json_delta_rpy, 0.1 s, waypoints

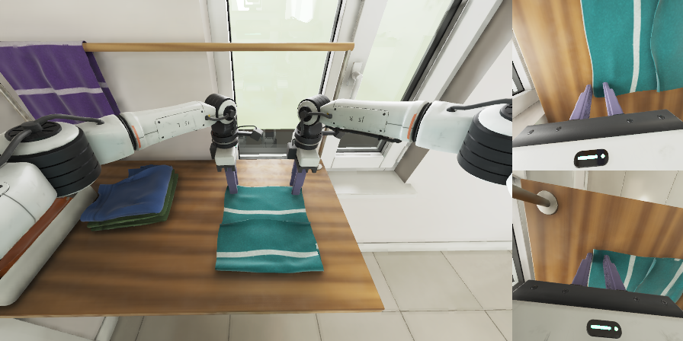R 580 -125 14, -1 4 -100, -100 -2 1, 28. L 585 72 14, -1 -4 -100, -100 -2 1, 27. Base. Head 0 42. Camera 153 0 469, 74 0 -67, 0 -100 0

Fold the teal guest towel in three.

{"right": {"position": {"x": -1.0, "y": -1.0, "z": -3.0}, "rotation": {"roll": 0.1, "pitch": -0.2, "yaw": 0.0}, "grip": 0.19}, "left": {"position": {"x": -1.1, "y": 0.1, "z": -0.9}, "rotation": {"roll": 0.1, "pitch": 0.7, "yaw": 0.0}, "grip": 0.19}, "base": {"forward": -0.1, "left": 0.0, "turn_left": 0.0}, "head": {"pan": -0.1, "tilt": 0.0}}
